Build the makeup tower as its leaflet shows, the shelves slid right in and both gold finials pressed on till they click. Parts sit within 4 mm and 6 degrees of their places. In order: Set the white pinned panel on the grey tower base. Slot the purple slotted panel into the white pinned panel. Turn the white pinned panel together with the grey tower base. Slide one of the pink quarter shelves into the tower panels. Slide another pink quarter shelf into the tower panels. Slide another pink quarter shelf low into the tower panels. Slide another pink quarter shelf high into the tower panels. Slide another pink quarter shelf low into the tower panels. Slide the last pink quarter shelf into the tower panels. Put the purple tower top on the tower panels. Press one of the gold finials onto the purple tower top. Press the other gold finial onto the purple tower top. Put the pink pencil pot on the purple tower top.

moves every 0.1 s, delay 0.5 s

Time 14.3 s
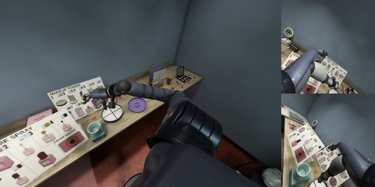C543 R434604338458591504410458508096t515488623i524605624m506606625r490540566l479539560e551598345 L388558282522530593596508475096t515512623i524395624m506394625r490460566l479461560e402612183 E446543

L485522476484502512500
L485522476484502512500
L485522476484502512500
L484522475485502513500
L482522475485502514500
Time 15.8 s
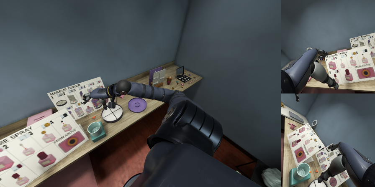C543 R434604338458591504410458508096t515488623i524605624m506606625r490540566l479539560e551598345 L362593243486589543578537450096t515512623i524395624m506394625r490460566l479461560e406588136 E446543

L497503496
hold
hold
hold
B500500498
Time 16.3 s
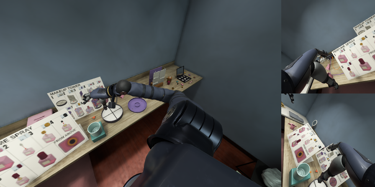C543 R434604338458591504410458508096t515488623i524605624m506606625r490540566l479539560e551598345 L354602233469591528569542441096t515512623i524395624m506394625r490460566l479461560e410583129 E446543

B500500492
B500500483
B500500473
R501500501 L501500501500501500500 B500500464
L501500502 B500500456
R502500501 B500500449
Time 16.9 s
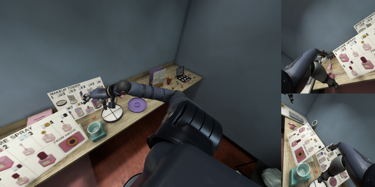C543 R434604338458591504410458508096t515488623i524605624m506606625r490540566l479539560e551598345 L353603232468591527569542441096t515512623i524395624m506394625r490460566l479461560e410583130 E446543

B500500443
B500500437
L500499501 B500500431
B500500426
B500500423
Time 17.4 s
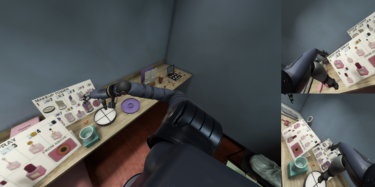C543 R434604338458591504410458508096t515488623i524605624m506606625r490540566l479539560e554598344 L353603233468591528569542441096t515512623i524395624m506394625r490460566l479461560e409583131 E446543

B500500421
B500500420
B500500419
B500500420
B500500421
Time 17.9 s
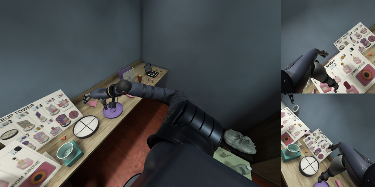C543 R434604338458591504410458508096t515488623i524605624m506606625r490540566l479539560e555598344 L353603233468591528569542441096t515512623i524395624m506394625r490460566l479461560e408583132 E446543

B500500424
B500500428
B500500433
B500500439
L500500499 B500500445
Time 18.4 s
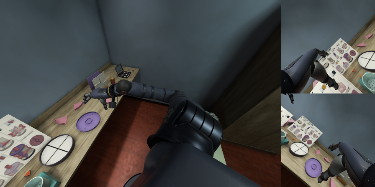C543 R434604338458591504410458508096t515488623i524605624m506606625r490540566l479539560e555598344 L353603233468591527569542441096t515512623i524395624m506394625r490460566l479461560e408583132 E446543

B500500452
L500500499 B500500459
B500500468
R499500499 L500500499 B500500477
B500500486
